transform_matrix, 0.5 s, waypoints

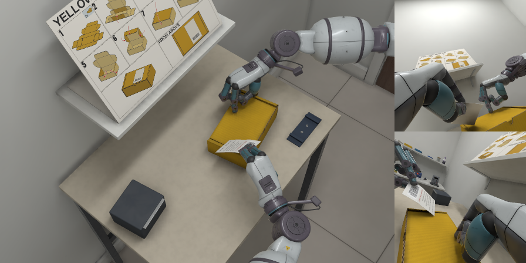R 853 -16 85, 1 49 -87, 41 79 45, 0, tips 30 55 100, 27 52 150, 8 54 93. L 703 103 149, 79 -42 -45, -50 0 -87, 0, tips 22 -45 152, 26 -61 154, 9 -54 81. Base. Camera 323 661 1338, 38 -37 -85, -75 -66 -5
right matrix: -0.912 0.411 0.007 0.853 0.362 0.795 0.487 -0.016 0.195 0.447 -0.873 0.085; gripper: 0.000; thumb: 0.030 0.055 0.100; index: 0.027 0.052 0.150; middle: 0.008 0.054 0.093
left matrix: -0.362 -0.497 0.789 0.703 -0.909 -0.002 -0.418 0.103 0.209 -0.868 -0.451 0.149; gripper: 0.000; thumb: 0.022 -0.045 0.152; index: 0.026 -0.061 0.154; middle: 0.009 -0.054 0.081
base: 0.000 0.000 0.000

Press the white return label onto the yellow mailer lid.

right matrix: -0.911 0.412 0.004 0.853 0.363 0.797 0.483 -0.018 0.196 0.441 -0.876 0.079; index: 0.029 0.045 0.147
left matrix: -0.361 -0.498 0.788 0.703 -0.909 -0.002 -0.418 0.103 0.209 -0.867 -0.452 0.148; thumb: 0.023 -0.052 0.150; index: 0.026 -0.055 0.152; middle: 0.009 -0.056 0.079
